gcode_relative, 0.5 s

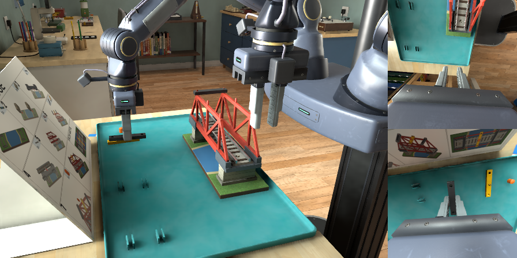R 609 -55 87, 0 0 -100, -6 -100 0, 15. L 398 244 225, 0 0 -100, -100 0 0, 22. Base. Camera 667 700 444, -27 -87 -42, -96 29 1

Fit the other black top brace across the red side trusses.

T1 G91 G1 X-62.0 Y38.6 Z74.8 A-0.2 B0.0 C1.0 S0.0
